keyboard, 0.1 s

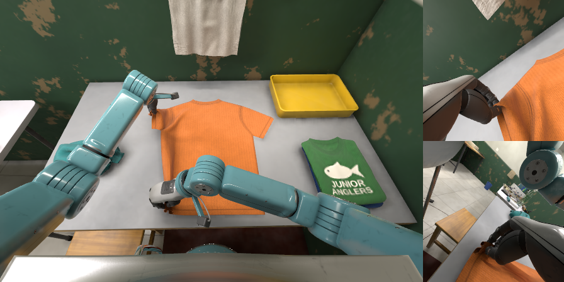R -129 557 153, -9 100 1, -99 -9 6, 0, tips 17 43 122, 23 57 125, 4 54 124. L -217 516 484, -5 100 0, 37 1 -93, 0, tips 17 -43 122, 20 -58 126, 4 -55 125. Base. Head 0 56. Camera 593, 0 83 56, 100 0 0

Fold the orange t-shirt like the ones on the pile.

R> d3 r3 w1 j1 L> d7 r7 e2 j1
